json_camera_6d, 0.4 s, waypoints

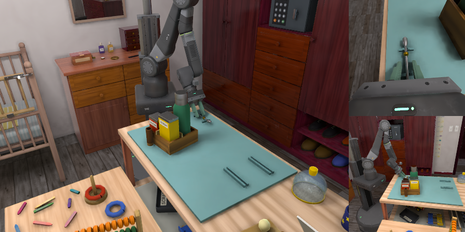R 131 -9 1395, 35 93 -14, -87 26 -42, 28. Camera 1468, -4 -88 -47
{"arm": {"position": [0.131, -0.009, 1.395], "rotation": [0.349, -0.264, -0.899, -0.870, 0.264, -0.416], "gripper": 0.028}}

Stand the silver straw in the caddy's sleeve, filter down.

{"arm": {"position": [0.132, -0.009, 1.395], "rotation": [0.350, -0.266, -0.899, -0.870, 0.263, -0.416], "gripper": 0.000}}
